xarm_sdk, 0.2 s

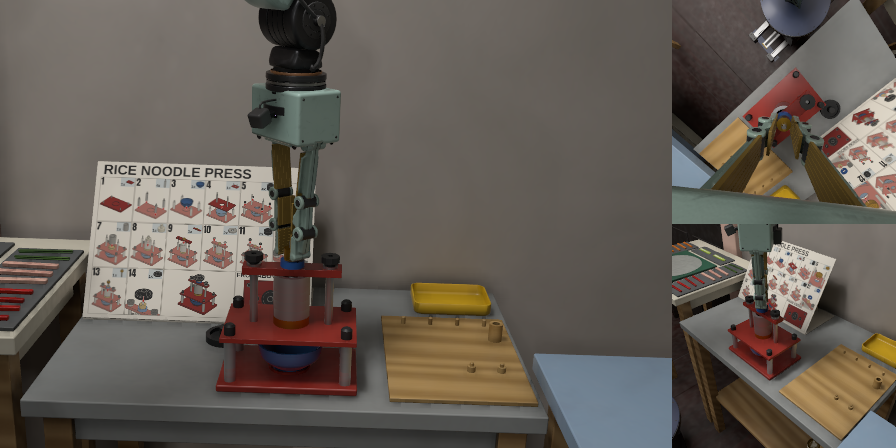R 656 199 988, 0 0 -100, -27 96 0, 26. Camera 194 -965 1406, 40 87 -30, 91 -41 3
arm.set_servo_cartesian([655.9, 198.9, 988.5, 180.0, -0.2, -164.2])
arm.set_gripper_position(128)

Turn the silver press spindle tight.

arm.set_servo_cartesian([656.6, 198.7, 987.5, 180.0, -0.2, -182.3])
arm.set_gripper_position(76)
